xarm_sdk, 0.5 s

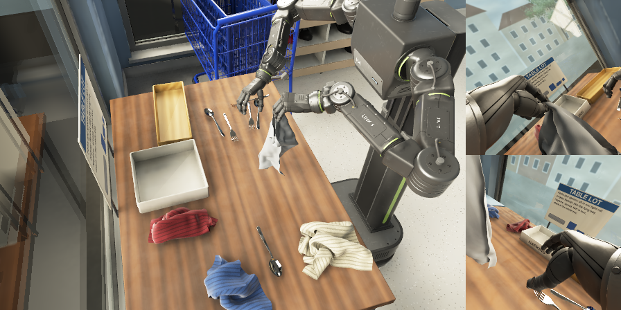R 486 -113 975, 16 41 -90, 93 25 28, 61, tips 13 3 105, 18 76 105, 3 76 105, -11 76 102, -23 77 91. L 467 104 1143, 41 -33 -85, -81 29 -50, 0, tips 11 -40 104, 19 -45 106, 1 -42 106, -11 -39 103, -23 -40 92. Base. Camera 789 919 1906, -14 -66 -74, -97 24 -3
right.set_servo_cartesian([486.4, -113.2, 974.6, 162.8, -19.7, 111.1])
right.set_gripper_position(641)
right.move_thumb(12.7, 2.5, 104.5)
right.move_index(17.8, 75.8, 105.4)
right.move_middle(3.4, 75.9, 105.3)
right.move_ring(-10.6, 76.2, 102.0)
right.move_little(-23.4, 77.2, 90.8)
left.set_servo_cartesian([467.0, 103.6, 1142.7, -149.3, -8.8, -114.6])
left.set_gripper_position(0)
left.move_thumb(10.6, -39.9, 103.6)
left.move_index(18.7, -44.8, 106.3)
left.move_middle(1.1, -42.5, 106.1)
left.move_ring(-10.6, -38.6, 102.6)
left.move_little(-22.9, -39.6, 92.2)
base.move(0.0, 0.0, 0.0)

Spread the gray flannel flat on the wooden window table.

right.set_servo_cartesian([484.3, -92.6, 942.2, 171.8, -12.8, 101.8])
right.set_gripper_position(638)
right.move_thumb(12.8, 2.6, 104.6)
right.move_index(17.4, 76.5, 105.1)
right.move_middle(3.2, 75.6, 105.7)
right.move_ring(-10.0, 76.5, 102.2)
right.move_little(-23.5, 77.2, 91.5)
left.set_servo_cartesian([469.2, 143.4, 1081.0, -155.8, -10.8, -112.7])
left.move_thumb(17.4, -68.9, 86.0)
left.move_index(15.5, -23.6, 95.8)
left.move_middle(4.5, -32.5, 99.8)
left.move_ring(-10.6, -38.9, 102.6)
left.move_little(-22.7, -40.0, 92.1)
base.move(0.0, -0.1, 0.0)
